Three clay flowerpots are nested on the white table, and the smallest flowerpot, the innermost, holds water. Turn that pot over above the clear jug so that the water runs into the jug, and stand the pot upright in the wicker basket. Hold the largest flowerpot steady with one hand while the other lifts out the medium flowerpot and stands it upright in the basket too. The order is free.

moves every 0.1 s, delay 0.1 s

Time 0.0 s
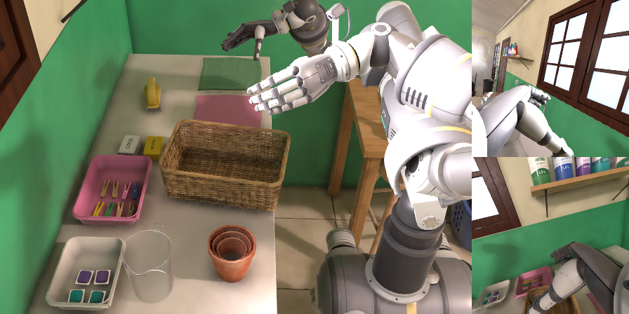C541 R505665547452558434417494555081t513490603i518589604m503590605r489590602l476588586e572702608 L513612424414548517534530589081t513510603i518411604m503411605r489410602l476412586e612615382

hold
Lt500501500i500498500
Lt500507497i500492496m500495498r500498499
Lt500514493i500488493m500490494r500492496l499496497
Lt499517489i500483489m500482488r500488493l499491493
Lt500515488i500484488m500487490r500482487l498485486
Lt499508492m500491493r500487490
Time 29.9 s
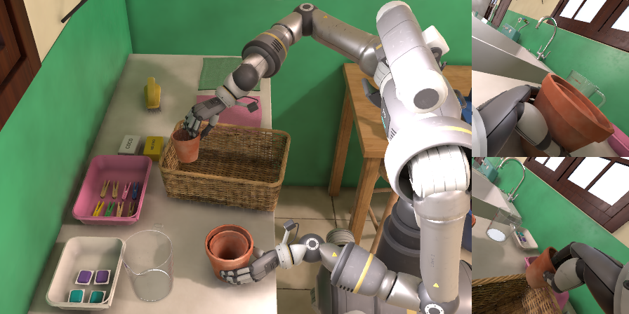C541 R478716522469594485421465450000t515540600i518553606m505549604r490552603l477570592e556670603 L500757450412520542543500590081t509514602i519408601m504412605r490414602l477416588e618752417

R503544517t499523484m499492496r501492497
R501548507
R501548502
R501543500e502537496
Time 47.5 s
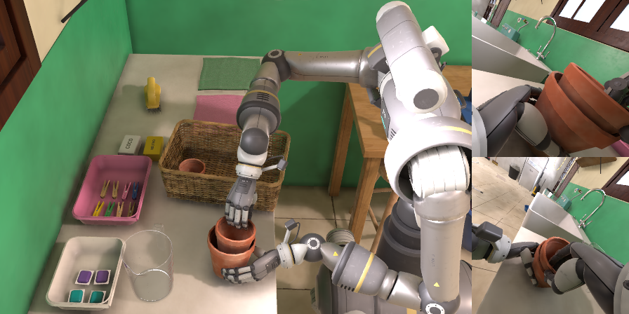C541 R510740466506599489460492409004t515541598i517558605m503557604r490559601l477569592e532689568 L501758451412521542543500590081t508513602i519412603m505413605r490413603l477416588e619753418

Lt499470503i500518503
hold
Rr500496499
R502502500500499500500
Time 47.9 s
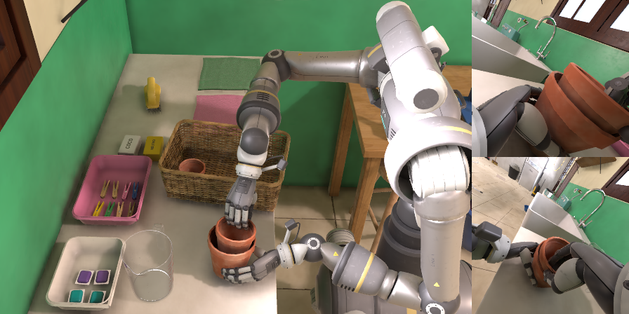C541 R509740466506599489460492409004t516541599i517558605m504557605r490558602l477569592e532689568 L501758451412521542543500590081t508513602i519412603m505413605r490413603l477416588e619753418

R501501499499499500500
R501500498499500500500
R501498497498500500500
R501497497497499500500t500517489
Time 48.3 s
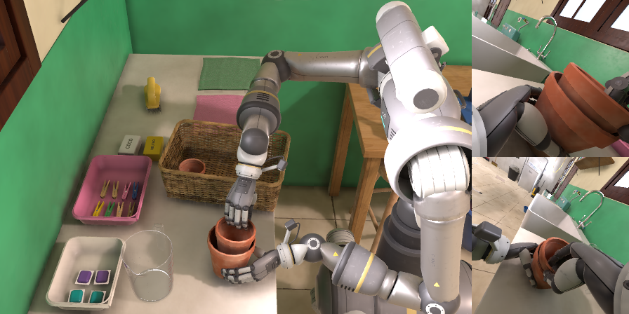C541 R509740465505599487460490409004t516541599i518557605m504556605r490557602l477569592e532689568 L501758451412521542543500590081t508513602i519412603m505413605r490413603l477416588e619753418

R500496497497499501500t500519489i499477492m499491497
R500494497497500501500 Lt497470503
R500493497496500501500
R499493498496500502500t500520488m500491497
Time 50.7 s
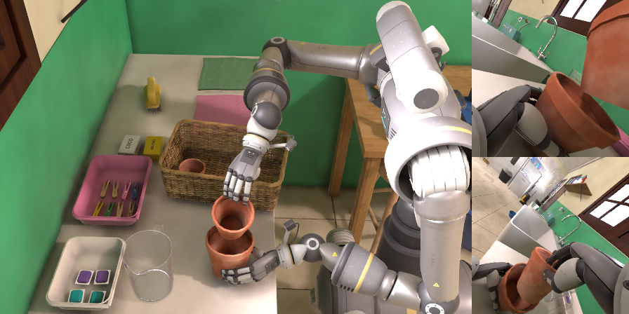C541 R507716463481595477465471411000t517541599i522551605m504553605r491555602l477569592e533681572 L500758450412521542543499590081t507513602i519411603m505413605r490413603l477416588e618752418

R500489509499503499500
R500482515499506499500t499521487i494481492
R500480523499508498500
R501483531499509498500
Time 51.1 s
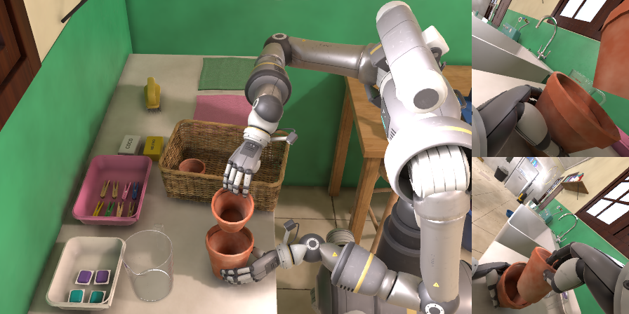C541 R507711466481595477460471413000t516541599i522551605m504553605r491555602l477569592e534679575 L500758450412521542543499590081t507513602i519411603m505413605r490413603l477416588e618752417

R501488538498511498500 Lt496472503i500521503
R501493543498513498500
R501497547498513497500
R501498548497513497500
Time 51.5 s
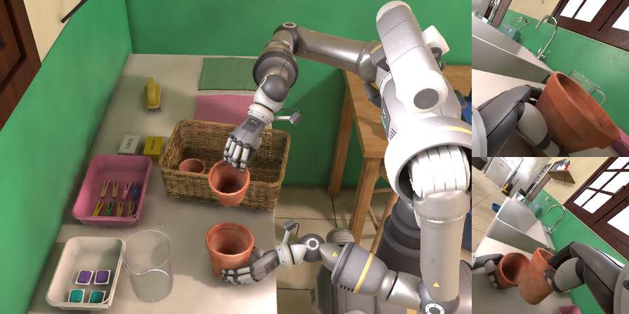C541 R507706483480595478445470422000t516542599i519552606m503553605r490554602l477569592e542677589 L500758450412521542543499590081t507513602i520412603m505413605r490413603l477416588e618752417

R501498548498513497500e534496534
R501497547498513497500e535494531
R501497547498513497500e537496529
R501499548498513497500e539498526
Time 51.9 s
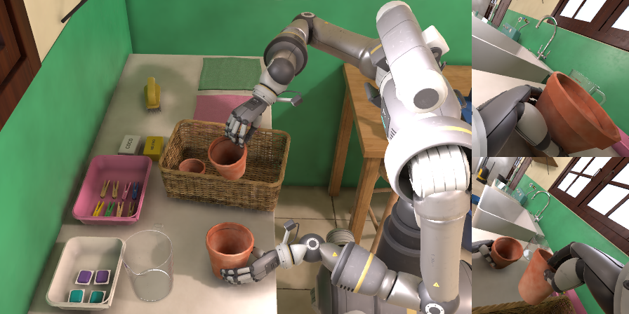C541 R508705504480596478429471436000t516542599i519552606m503553605r490554602l477569592e557676604 L500758450412521542543499590081t507513602i520412603m506413605r490413603l477416588e618752417

R500503545498512498500e538499522
R501512539499509498500
R501524529500505499500
R500534519500502500500
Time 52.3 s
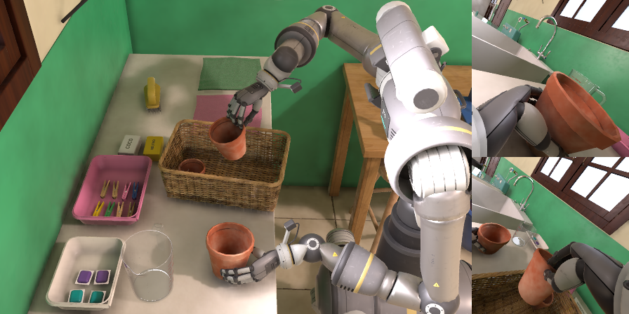C541 R508707524480596479418472450000t516542599i519552606m503553605r490554602l477569592e574676614 L500757450412521542543500590081t507513602i520412603m506413605r490413603l477416588e618753417

R500540510500501500500
R500542504
R500541501 Lt498473503r500505501
R500538500t501521487i497479491r500497499
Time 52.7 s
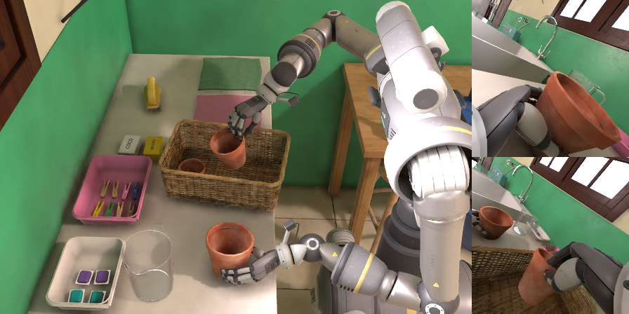C541 R508724529480596479417472452000t516542599i519552606m503553605r490554602l477569592e579682616 L500757450412521542543500590081t507513602i520412603m506413605r490413603l477416588e618753417

R500531500
R500524501
R502518501t500521486i496478490
R504514502
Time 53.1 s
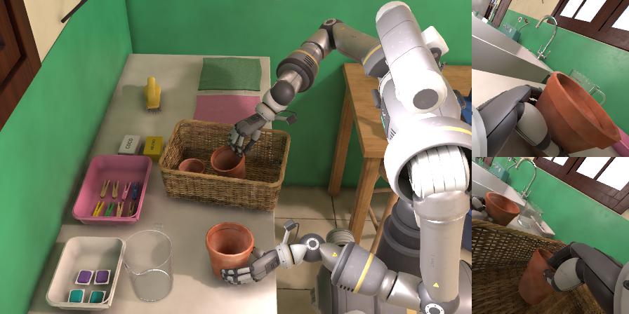C541 R508738530480596479417472452000t516542599i520552606m503553605r490554602l477569592e579688615 L500758450412521542543500590081t507513602i520412603m506413605r490413603l477416588e618753417

R506511504
R508509506
R510508506
R509508506
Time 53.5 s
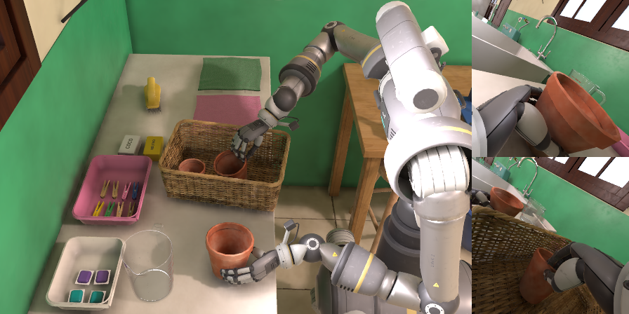C541 R511744531480596479417472452000t516542599i520551606m503553605r490554602l477569592e582690615 L500757450412521542543500590081t507513602i520412603m506413605r490413603l477416588e618753417

R506507505
R503505503
R502503501
hold
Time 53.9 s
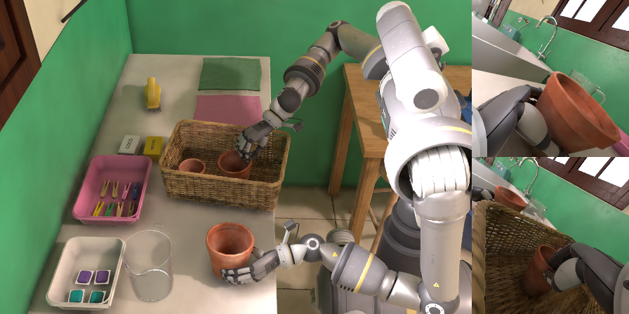C541 R514746533480596479417472452000t516541600i520551606m503553604r490554602l477569592e585689617 L500757450412521542543500590081t507513602i520412603m506413605r490413603l477416588e618753417

Rt501523484i497479490m501492497
hold
hold
Rt501512493i500489496m500496499r500499500 L500501500501500500500
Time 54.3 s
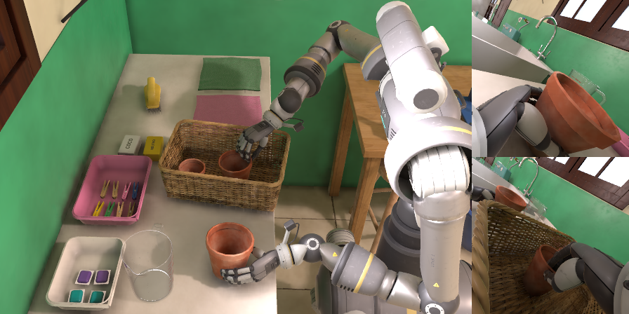C541 R514746533480596479417472452000t515541600i517551606m504552604r490553602l477569592e585690617 L500758450412521542543500590081t507513602i520412603m506413605r490413603l477416588e618753418

R498500499t501500500i501500500m499500500r500501500 L500502500503500499500
R498499499t501500500i501501500m499501500l500501500 L500503500504500498500
R498499499t501500500i501501500r500501500 L500503501504500498500t502480504i499516503m499511500r500504501
R499498499t500500499i501501500m500502500r500502500l500502500 Lt499494502i500505502m500504501r500501500l500499500
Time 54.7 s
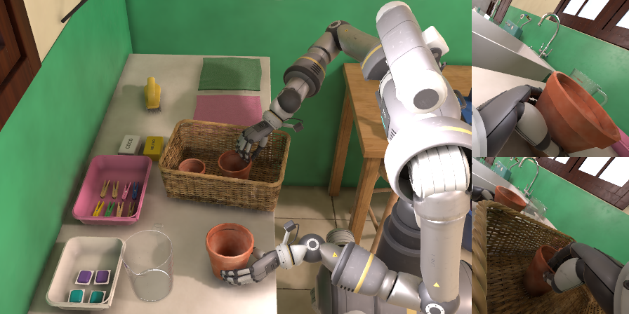C541 R514746533480596479417472452002t516539601i518553606m503553605r490554602l477570592e585690616 L500758450412520543543494590081t507512602i520411603m506413605r490413603l477416588e619753418

R499498500r500502500l500502500 Lt499500500i500500501m500500501r500499500
R499498500t499495500i501505500m500505500r500505500 L500500501500501500500t498500500i500499500m500499500
R499497500t499492502i500503500m500502500r500502500l500502500 Lm500498500r500498500
R499496499t498486503i500505500m500505500r500505500l500503500 L500500500500500500500t500500499i500499500m500498500r500498499l500499499
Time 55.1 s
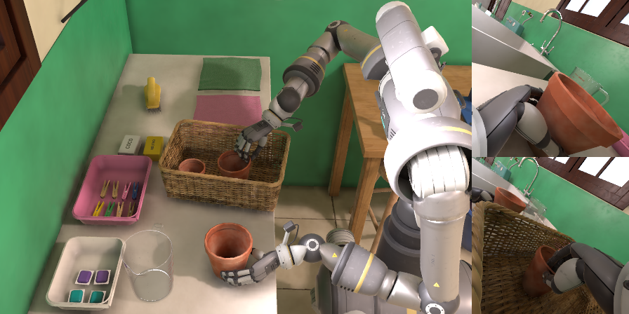C541 R513745533480596479417472452008t515536601i519556606m503556605r490557602l477572592e584689616 L500759450412520544543493590081t507515601i519409603m506412605r490412603l477416588e619753417

R499495499t498487503i499501499m500503500r500502500l500502500 Lt500503498i501498500m500496499r500496498l500497499
R499490499t497483502i499503499m500506500r500505500l500506498 Lt502506496i500495499m499494497r500493496l500494496
R499485500t498492502i499501500m500503501r500502500l500504499 L501499499t506508496i499491495m499491495r500492495l499490493
R500478500t499494500i499504500m500505500r500505500l500506498e501487502 L504498498498500501500t508509495i498488492m498490493r500488493l500491494
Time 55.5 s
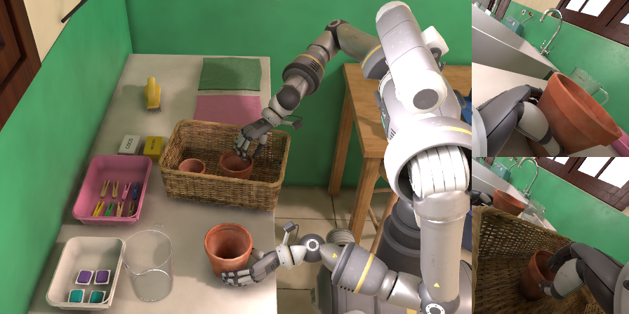C541 R513742532480596479417472452025t513522604i518558605m503560605r490561602l477575592e584688616 L500759450412520544543492590081t507518599i520406602m505408604r490409601l477413586e619753417

R500471500t500499500m500504500 L510498496496500501500t504509494i499489492m499489493r500487491l499491493
R500467502t500496500i500506500m500506500r500507500l500505498 L519496492496500502500i499494495m499492494r500491494l499492493
R499465506499500500500t500498500i500503500m500503500r500503500l500502499 L526494488496500502500t497502497i500499498r500496497l499495495e524490486
R497465512499500501500t500495500i500505500m500505500r500505500l499504498 L529490486497500501500t499499500l499496496e527486482
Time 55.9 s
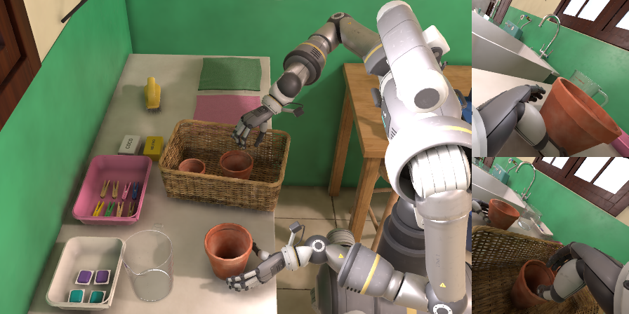C541 R513730533480596479417472452036t512516604i518562605m503566605r490566602l477581589e585683618 L505757448412520543543497590081t513528593i518394594m504396597r490395592l476402578e624751416

R495468516499500502500t500498500i500502500m500502500r500502500 L531487485i500502501m500500501r500501501l500499499e530483483
R494471517498500502500t500495500i500505500m500505500r500505500l500504498 L532485485m499500500e531481484
R495476516498500502500t500498500i500502500m500502500r500502500l500502499 L530484486t501494504i500504503m500503501l500501501e532481492
R496484511t500495500i500505500m500505500r500505500l500503498 L523486490t500498501i500499500m500501500e530486504
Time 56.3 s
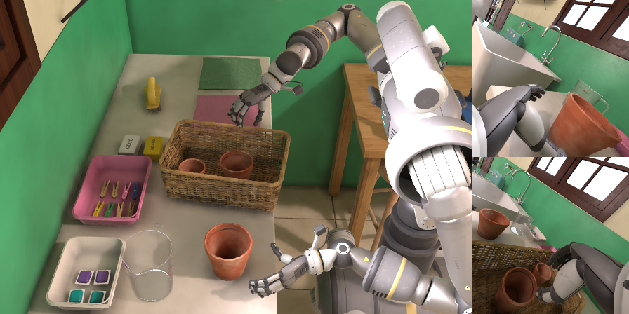C541 R511716539478595477418469452044t512512604i518567605m503570605r490570602l476585587e591677620 L519752442412521542543500590081t512527593i518396594m504395596r490395592l476399574e637743408

R498491506500500501500t500494500i500506500m500506500r500505500 L516490493t500494503i500503501m500503501e524491511
R498497503m500504500 L507496496t500501499i500499499m500499500e513496508
R499499501m500501500r500501500
Rm500498500r500499500 L500500500
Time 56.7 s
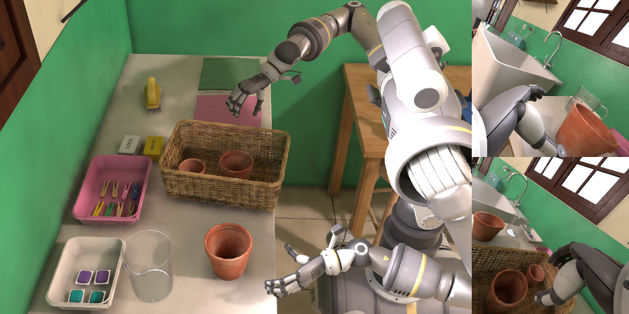C541 R510711542476594476418468453056t512506604i518573605m503576605r490576602l477585587e594675620 L526748438412521542543500590081t512522596i518398596m503397596r490395593l476399575e647739410

Rl499502499
Rl499501499
hold
Rl500499500
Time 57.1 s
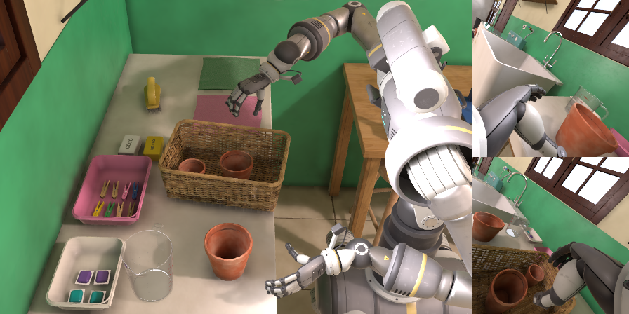C541 R510711542476594477418468453057t512505604i518574605m503574605r490575602l477586587e594675620 L526747438412521542543500590081t512525594i518397595m503396596r490395593l476399575e647739410

hold
Rl500501500
Rl499501500
Rl499500500
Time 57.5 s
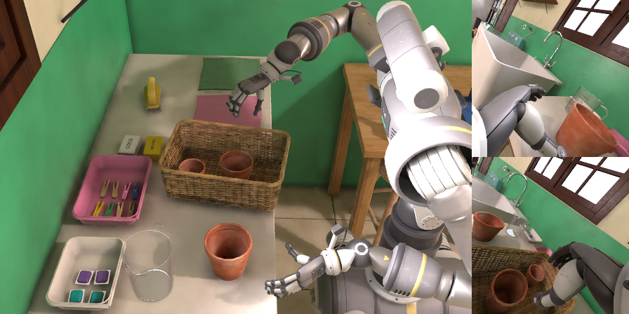C541 R510711542476594477418468453057t512505604i518574605m503574605r490575602l477583588e594675620 L526748438412521542543500590081t512525594i518397595m503396596r490395593l476399575e647739410

Rl500498501
hold
Rl500499501
Rl500499501
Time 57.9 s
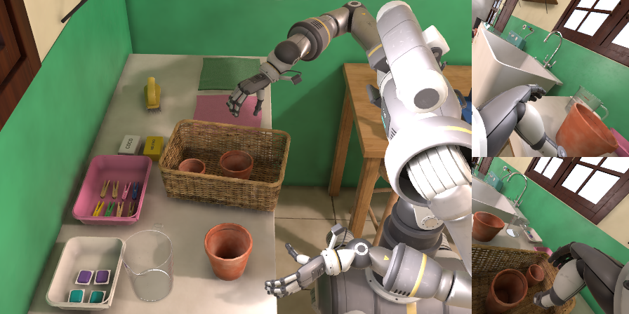C541 R510711542476594477418468453057t512505604i518574605m503574605r490575602l477582589e594675620 L526748438412521542543500590081t512525594i518397595m503396596r490395593l476399575e647739410

Rl500498501
Rl500498501
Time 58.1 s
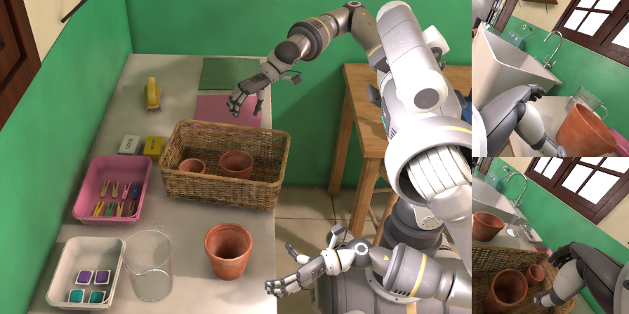C541 R510711542476594477418468453057t512505604i518574605m503574605r490575602l477581589e594675620 L526748438412521542543500590081t512525594i518397595m503396596r490395593l476399575e647739410

Rl500498501
Rl500498501
Rl500497501
done
